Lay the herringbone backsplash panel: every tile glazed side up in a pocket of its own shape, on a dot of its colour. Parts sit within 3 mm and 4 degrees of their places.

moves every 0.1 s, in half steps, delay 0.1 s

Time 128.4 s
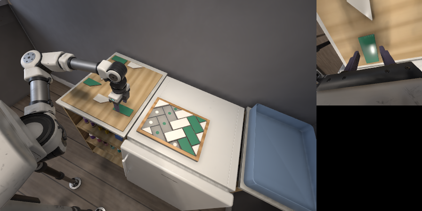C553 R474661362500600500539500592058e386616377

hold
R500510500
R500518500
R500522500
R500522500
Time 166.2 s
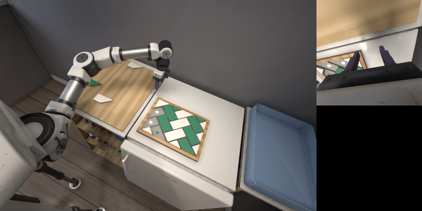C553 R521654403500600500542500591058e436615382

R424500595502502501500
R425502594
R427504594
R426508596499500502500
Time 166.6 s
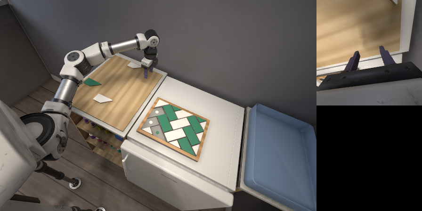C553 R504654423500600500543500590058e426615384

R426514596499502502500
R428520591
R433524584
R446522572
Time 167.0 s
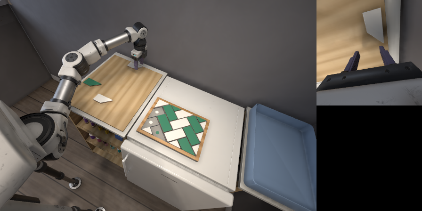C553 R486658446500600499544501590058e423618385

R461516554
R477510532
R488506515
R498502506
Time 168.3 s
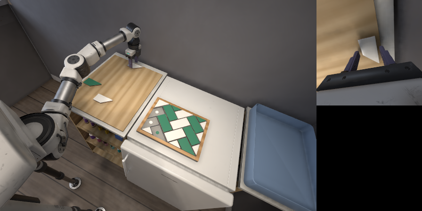C553 R480665454500600500544500590058e423621385

R500512500
hold
hold
R500500500500500500479
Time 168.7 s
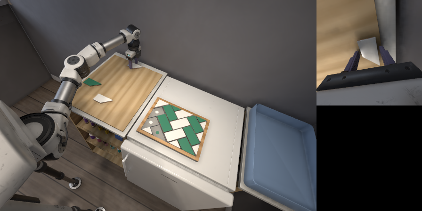C553 R480667454500600500544500590058e422622385

hold
hold
hold
hold
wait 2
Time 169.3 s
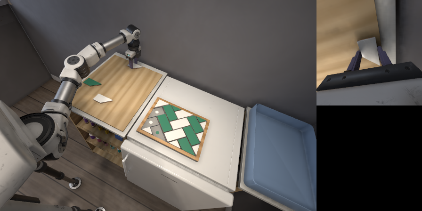C553 R480667454500600500544500590047e422622385

hold
R501486498
R501470498500502500500
R502452494500504500500
R506446483500510500500
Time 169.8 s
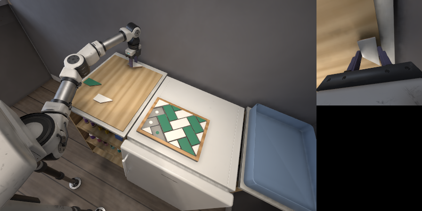C553 R480662453500600500545500589047e423621385

R513454458500526500500
R521468431500542500500
R529484406500558500500e451500499
R533494388499568502500e455494496
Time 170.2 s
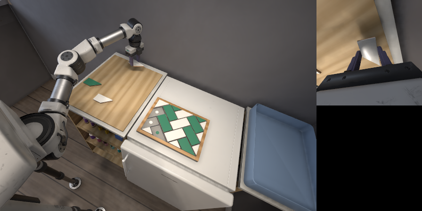C553 R485653439500600501570499572047e416616384

R536500379497572501500e462484492
R538500375497574501500e474488495
R537502377497574501500e486496497
R537502377497574501500e496506500
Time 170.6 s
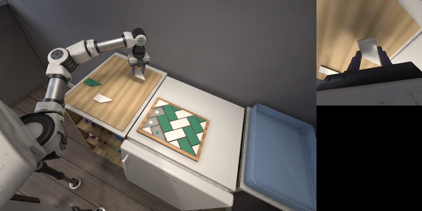C553 R492653416500600501595500531047e410614383

R539502378498576499500e507508503
R539500378498576499500e516500502
R539502378497574501500e523476496
R539504378497574501500e531478497
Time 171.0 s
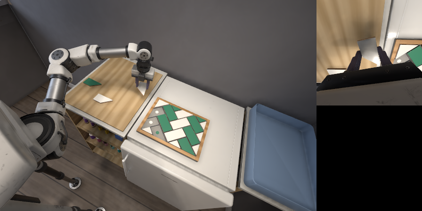C553 R500654390500600501597500476047e411614383

R540510376498576499500
R539516378498574499500
R537520384500572500500
R534524391500566500500
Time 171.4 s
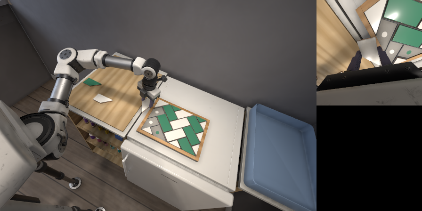C553 R509656364500600500569501428047e420613383

R529522410498554499500
R521518433497542501500
R511512459498526499500
R505506481500512500500
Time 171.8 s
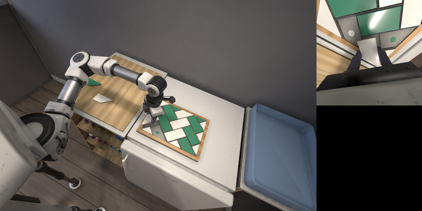C553 R514661346499600500537500407047e432616383

R502502494
hold
hold
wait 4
R500506500
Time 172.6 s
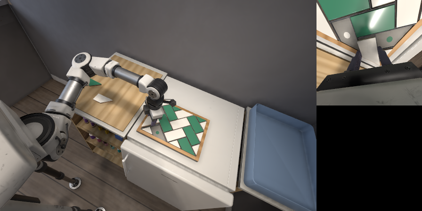C553 R515661345499600500535500406047e434616383

R500514500498500499500
R500516500
R502514501
R500510500
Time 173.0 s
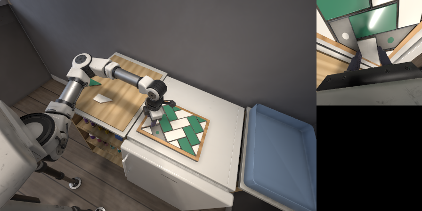C553 R515664345500600499535500406047e434618383

R500508500
R500506500
R500504500
hold
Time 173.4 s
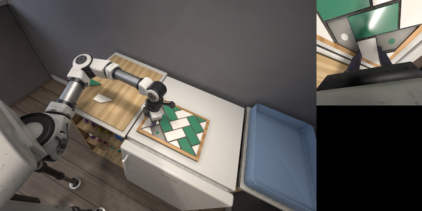C553 R515666345500600499535500406047e434619384

hold
R500500500500500500510
R500500500500500500508
hold
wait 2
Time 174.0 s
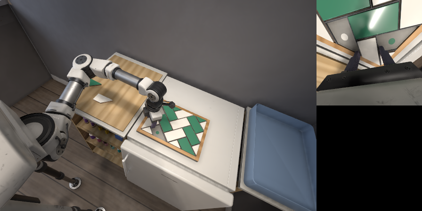C553 R515666345500600500535500406055e434619384

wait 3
R500488500
R500474500
R495458502500496500500
R486450510500488500503
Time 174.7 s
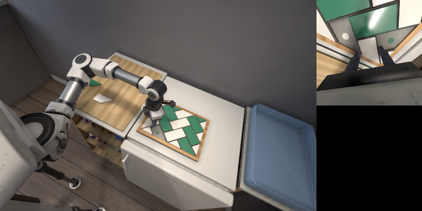C553 R515663345500600499535500406055e434617383

R463458525500474500500
R443472539500458500500
R421486552500444500500
R405496561499432502500
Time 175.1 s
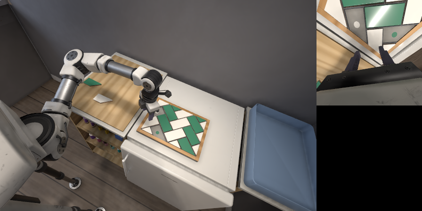C553 R507654350500600500552499415055e425613383

R399500565499428502500
R398500567499426502500e376488473
R398500567499426502500
R398500567502426501500
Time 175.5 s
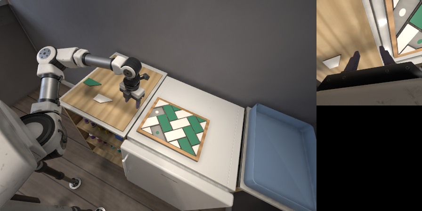C553 R486654364500600499588499453058e398611380

R399500565502428501500
R399500565499428502500
R398502567499426502500
R398504567499426502500
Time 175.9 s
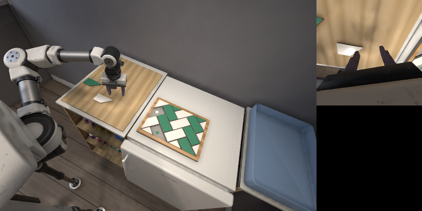C553 R463654378500600500600500507058e374611370

R398508567502426501500
R398514567502428501500
R402520564500430500500
R409522560499434502500e460498458
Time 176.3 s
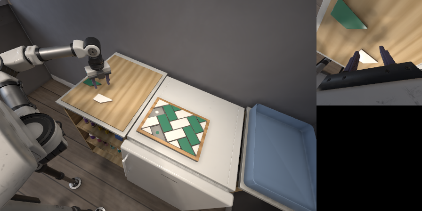C553 R441655393500600500580500560058e358612358

R426520549499446502500
R446516537502460501500
R466512522502476501500
R483506511500488500500
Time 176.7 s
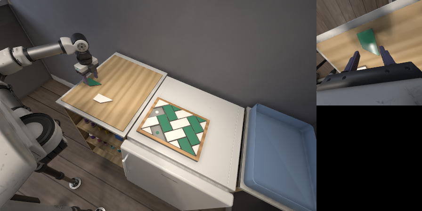C553 R424660404500600500549500587058e352612350

R494502504
hold
hold
hold
hold
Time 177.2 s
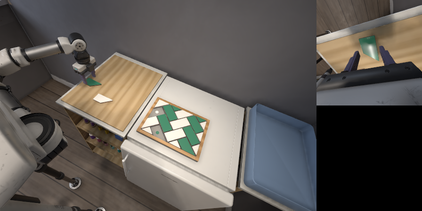C553 R422661405500600500544500590058e351612350

R500510500502500501500
R501518498
R503522499
R502520501
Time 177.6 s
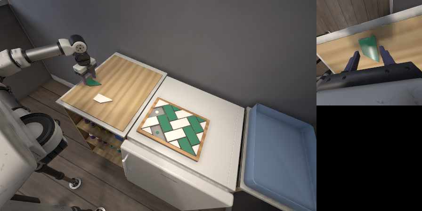C553 R422663405500600500544500590058e351613349

R500516500
R498510499
hold
hold
